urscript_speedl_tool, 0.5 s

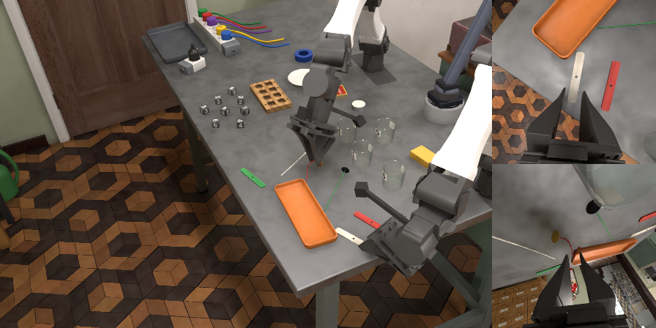R 100 781 936, -36 82 -45, 58 -18 -79, 20. L 181 813 696, -40 87 28, 68 7 73, 30. Camera 828, -6 64 77, 100 9 0

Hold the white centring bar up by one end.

speedl(in_tool([-0.002, 0.002, 0.005, -0.01, -0.01, 0.00]), a=5) # right
rq_move(221) # right
speedl(in_tool([0.000, 0.001, 0.001, 0.00, 0.00, 0.00]), a=5) # left
rq_move(186) # left
